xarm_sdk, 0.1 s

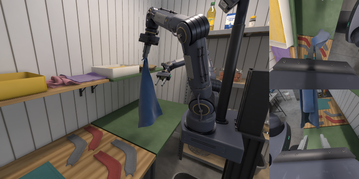R 407 -59 352, 0 82 -57, 100 0 0, 43. L 410 167 576, 24 0 -97, -97 0 -24, 5. Base. Camera -11 878 585, 55 -79 -27, -82 -58 1
right.set_servo_cartesian([406.5, -59.4, 352.5, -179.9, -54.9, 89.6])
right.set_gripper_position(331)
left.set_servo_cartesian([410.1, 166.8, 576.5, -166.0, -0.2, -90.1])
left.set_gripper_position(38)
base.move(0.0, 0.0, 0.0)

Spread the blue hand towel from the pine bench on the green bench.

right.set_servo_cartesian([409.6, -63.7, 351.3, -179.6, -55.1, 89.4])
left.set_servo_cartesian([413.7, 161.5, 576.1, -166.2, 0.1, -90.2])
left.set_gripper_position(0)
base.move(21.1, -26.4, 0.0)
